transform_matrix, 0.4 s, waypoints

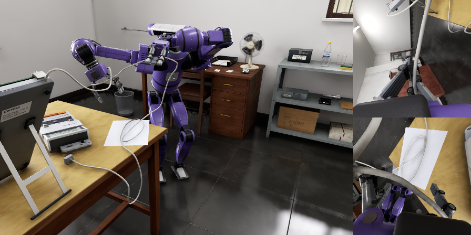R 517 -445 948, 18 42 -89, -16 -88 -45, 108. L 683 -250 1144, 87 -42 -24, -26 0 -96, 0. Camera 1815 -474 1376, -88 26 -40, 28 96 1
right matrix: 0.972 -0.158 0.176 0.517 -0.219 -0.879 0.424 -0.445 0.088 -0.451 -0.888 0.948; gripper: 0.108
left matrix: -0.410 -0.264 0.873 0.683 -0.905 0.002 -0.425 -0.250 0.110 -0.965 -0.240 1.144; gripper: 0.000

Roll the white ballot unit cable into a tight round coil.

right matrix: 0.989 0.030 0.144 0.487 -0.046 -0.869 0.493 -0.471 0.140 -0.494 -0.858 0.928
left matrix: -0.417 -0.301 0.858 0.661 -0.878 -0.111 -0.465 -0.271 0.235 -0.947 -0.218 1.152
